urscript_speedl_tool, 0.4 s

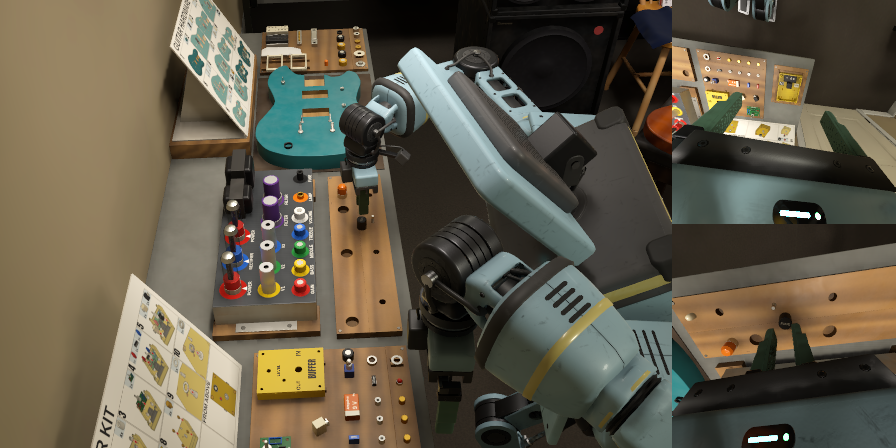R 37 1016 1184, 1 100 0, 14 0 -99, 22. L 112 721 511, 0 100 0, -5 0 -100, 110. Base. Camera 1081, -1 67 74, 100 2 0

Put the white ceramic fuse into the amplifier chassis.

speedl(in_tool([0.055, -0.022, 0.044, 0.00, -0.01, -0.33]), a=5) # right
rq_move(203) # right
speedl(in_tool([0.000, 0.000, 0.000, 0.00, 0.00, 0.00]), a=5) # left
rq_move(0) # left
set_base([0.000, 0.000, 0.000])
